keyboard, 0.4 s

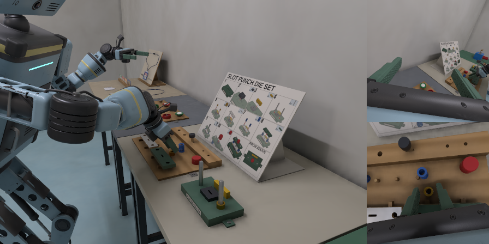R -51 419 905, 44 86 27, 52 0 -85, 36. L -228 150 1467, 91 7 -41, -41 4 -91, 110. Camera 1260, -1 34 94, 100 2 0

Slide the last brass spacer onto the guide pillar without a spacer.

R> f14
